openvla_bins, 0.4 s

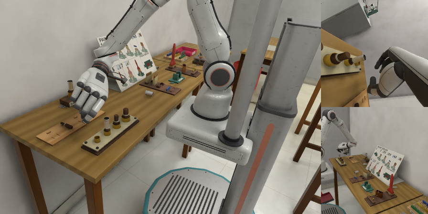R -278 49 775, -51 86 -1, 39 22 -89, 17, tips 24 39 155, 24 95 156, 9 61 105, -14 57 94, -30 56 84. Base. Camera 535, 8 -87 -49

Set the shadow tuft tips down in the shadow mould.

112 129 144 135 180 105 23 128 129 127 128 126 127 128 128 128 128 128 127 128 128 127 128 128 128
